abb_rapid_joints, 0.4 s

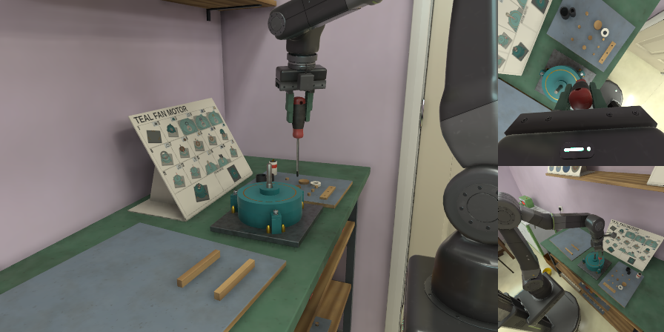R joints 22 17 88 -7 66 36, 447 -251 255, 10 -16 -98, -83 -56 1, 33. Torso joints 454. Base. Camera 187 648 403, 39 -88 -28, -92 -40 -3
MoveAbsJ [21.7,17.4,87.8,-7.0,66.1,36.3], vmax, fine, tool0;
g_MoveTo 32.9;
Set_torso [454.0];
Set_base [0.0,0.0,0.0];

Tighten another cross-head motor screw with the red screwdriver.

MoveAbsJ [21.3,14.4,89.0,2.8,65.9,-18.9], vmax, fine, tool0;
g_MoveTo 23.0;
Set_base [-0.1,0.0,0.0];
